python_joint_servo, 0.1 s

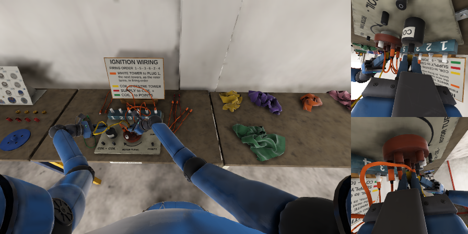R joints -37 33 57 39 -51 128, 566 279 107, 22 77 -60, -96 27 0, 13. L joints 45 31 60 56 -97 86, 570 441 112, 50 -67 -56, 80 59 1, 13. Torso joints 722. Base. Head 0 52. Camera 103 -2 815, 62 0 -79, 0 -100 0
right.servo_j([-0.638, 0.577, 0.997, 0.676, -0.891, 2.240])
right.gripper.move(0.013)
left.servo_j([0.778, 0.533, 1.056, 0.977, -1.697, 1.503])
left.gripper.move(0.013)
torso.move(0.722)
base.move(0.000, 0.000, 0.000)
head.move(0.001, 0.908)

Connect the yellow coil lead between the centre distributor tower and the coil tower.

right.servo_j([-0.638, 0.588, 0.956, 0.680, -0.873, 2.224])
right.gripper.move(0.000)
left.servo_j([0.777, 0.542, 1.022, 0.966, -1.685, 1.489])
left.gripper.move(0.000)
